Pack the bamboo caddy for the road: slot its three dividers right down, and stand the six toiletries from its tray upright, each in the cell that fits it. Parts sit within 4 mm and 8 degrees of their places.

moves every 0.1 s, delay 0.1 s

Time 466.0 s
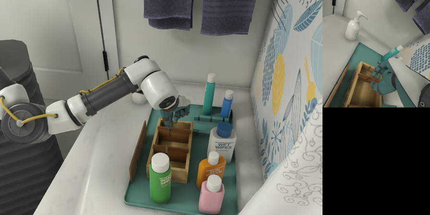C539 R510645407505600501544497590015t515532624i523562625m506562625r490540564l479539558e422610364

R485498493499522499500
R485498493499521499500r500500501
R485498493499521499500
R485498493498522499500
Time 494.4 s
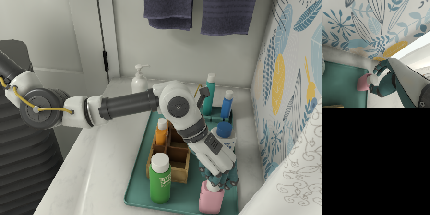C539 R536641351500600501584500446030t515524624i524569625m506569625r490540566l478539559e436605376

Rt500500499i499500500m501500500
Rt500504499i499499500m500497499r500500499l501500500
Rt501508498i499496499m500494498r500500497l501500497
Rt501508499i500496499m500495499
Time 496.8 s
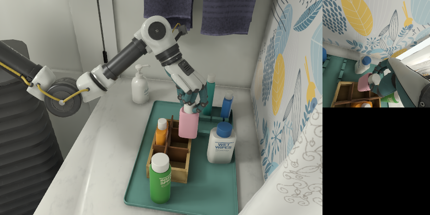C539 R523621405500600500582500442027t515525624i524567625m506567625r490542556l478542551e436617409

R491498528500501500500
R494498516
R497498508
hold
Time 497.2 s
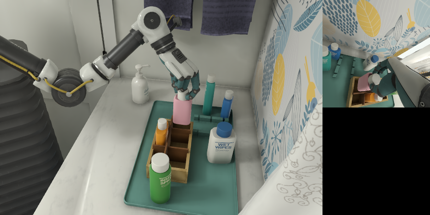C539 R520621416500600500581500441027t515525624i524567625m506567625r490542556l478542551e435617417

hold
R498498501
hold
hold
hold
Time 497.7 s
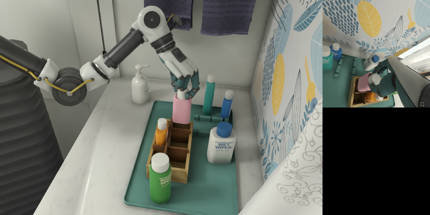C539 R520621416500600500581500442027t515525624i524567625m506567625r490542556l478542551e435617417

R499499500501499500500
R500499500
R501499500501498500500
R501500501
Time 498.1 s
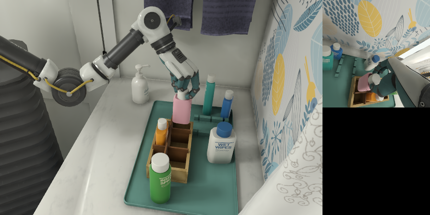C539 R521622416500600501582501442027t515525624i524567625m506567625r490542556l478542551e435617416

R500505501
R498511501
R497515500
R496516499
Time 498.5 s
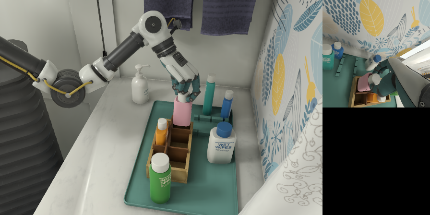C539 R521626416500600501582501443027t515525624i524567625m506567625r490542556l478542551e434619416

R497518499
R498520500
R500523501
R500522502
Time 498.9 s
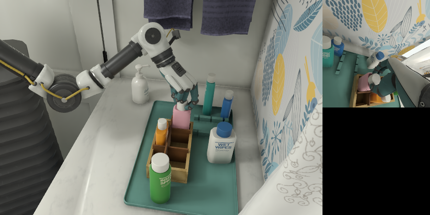C539 R521634416500600501582501443027t515525624i524567625m506567625r490542556l478542551e430622414

R499518502t500511498r500501500
R499511501500500499500
R498506501
R498503500
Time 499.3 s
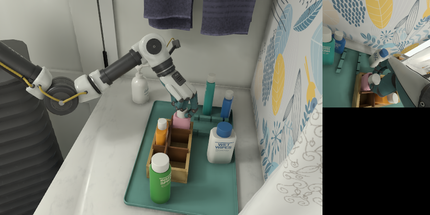C539 R521640416500600501582500443027t515525624i524567625m506567625r490543556l478542551e428624414

hold
R499499500
hold
hold
hold
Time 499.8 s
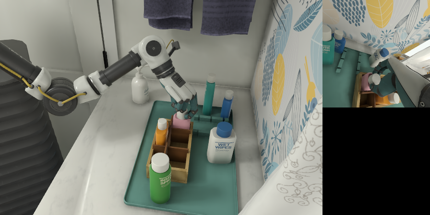C539 R521641416500600501582501443028t515524625i524567625m506568625r490543556l478542551e428624414

Rt500505499i500497499m500497499
R499498501t501500500i500499500m500499500
Rt500498500i500502500m500502500
Rt500496500i500505500m500504500
Rt500490500i500511500m500511500r500499502l500499501
Rt500488500i500513500m500513500r500500504l501497503
Rt500491500r500499504l500499504
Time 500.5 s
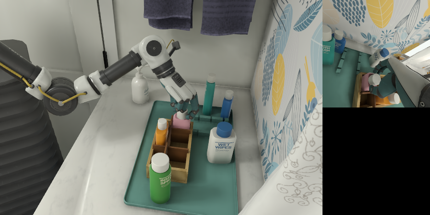C539 R521641416500600501582501443046t515516625i524577625m506577625r490542558l478541552e428624414

Rm500504500r500497504l500499503
Ri500501500r500498504l501499506
Rr500498504
Rr500500502
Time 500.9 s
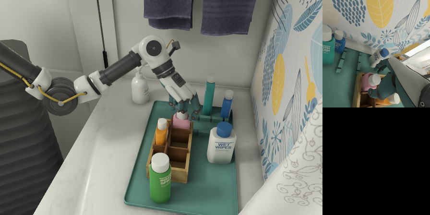C539 R521641416500600501582500443055t515511625i524582625m506581625r490540563l479539558e428624414

R498497500r500500502
R498494500r500500502
R498490500
R502482499
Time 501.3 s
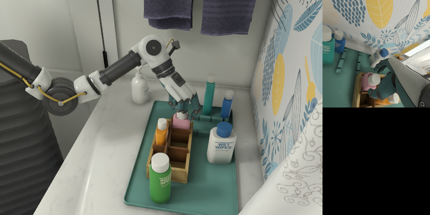C539 R521640416500600501582501443055t515511625i524582625m506581625r490540566l479539559e428624414

R507471495500499500500
R518469487
R530476478500498500500
R539487471499498500500
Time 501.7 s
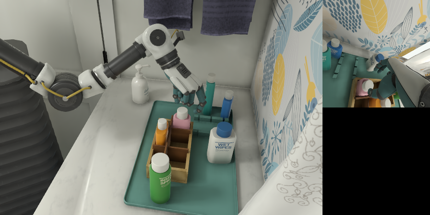C539 R528630412500600501583501444055t515511625i524582625m506581625r490540566l479539559e436617412

R543494468499498500500
R543498469
R540501472500498499500
R530503479
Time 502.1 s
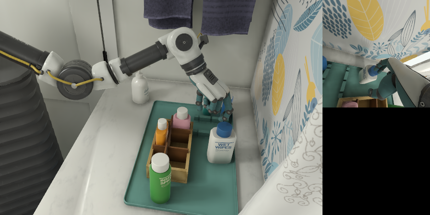C539 R545630400499600501584501446055t515511625i524582625m506581625r490540566l479539559e446603410

R519505486499499499500
R509505493
hold
hold
